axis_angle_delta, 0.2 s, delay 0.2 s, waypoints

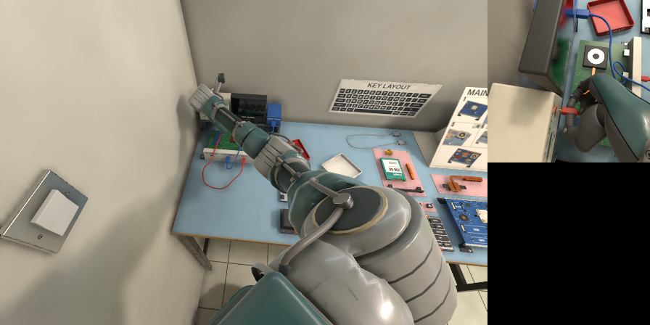R 640 -425 84, 61 -19 -77, -74 -48 -47, 0, tips 14 36 105, 19 57 109, 7 45 63, -10 43 56, -22 42 51. Base. Head -42 55. Camera 106 -51 719, 42 -38 -82, -67 -74 0

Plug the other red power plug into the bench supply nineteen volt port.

position: 0.6 -0.6 0.3; rotation: 0.04 0.00 -1.00 1.3; thumb: 0.8 2.4 -1.7; index: 0.6 -2.6 -2.2; middle: 0.0 0.0 0.1; ring: -0.1 -0.1 0.0; little: 0.1 -0.1 0.1
base: 0.0 0.0 0.0
head: 0.5 0.1
